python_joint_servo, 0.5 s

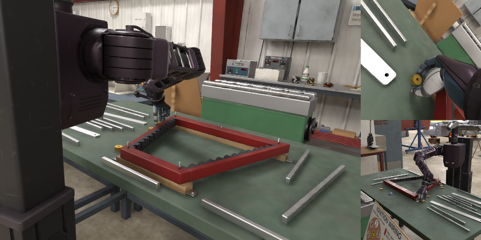R joints 89 9 -115 71 57 -53 82, 619 25 18, 0 0 -100, 100 0 0, 38, tips 13 14 104, 20 64 105, 6 64 105, -8 34 55, -18 33 49. Torso joints 657. Base. Camera -370 -445 335, 90 33 -27, 36 -93 7
arm.servo_j([1.553, 0.149, -2.012, 1.236, 0.988, -0.932, 1.438])
arm.gripper.move(0.038)
arm.move_thumb(0.013, 0.014, 0.104)
arm.move_index(0.020, 0.064, 0.105)
arm.move_middle(0.006, 0.064, 0.105)
arm.move_ring(-0.008, 0.034, 0.055)
arm.move_little(-0.018, 0.033, 0.049)
torso.move(0.657)
base.move(0.000, 0.000, 0.000)

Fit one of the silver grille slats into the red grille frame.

arm.servo_j([1.682, 0.195, -1.931, 1.325, 1.099, -1.042, 1.358])
arm.move_thumb(0.013, 0.014, 0.105)
arm.move_little(-0.017, 0.033, 0.050)
torso.move(0.654)
